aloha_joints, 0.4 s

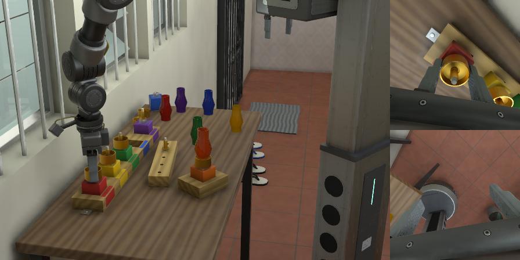R joints 91 46 -111 96 -70 -1 139, 515 -367 1057, 0 0 -100, 0 -100 0, 110. L joints 54 83 -115 87 -29 -2 -23, 239 646 885, 0 0 -100, 89 -46 0, 43. Torso joints 945. Base. Camera -908 1288 1511, 70 -61 -37, -65 -76 -1
[0.935, 1.445, -1.999, 1.522, -0.505, -0.034, -0.398, 0.39, 1.585, 0.810, -1.930, 1.674, -1.223, -0.025, 2.429, 1.00, 0.945, 0.000, 0.000, 0.000]

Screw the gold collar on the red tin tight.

[0.901, 1.443, -1.957, 1.516, -0.520, -0.034, -0.326, 0.53, 1.585, 0.810, -1.930, 1.674, -1.223, -0.025, 2.429, 1.00, 0.945, 0.000, 0.000, 0.000]
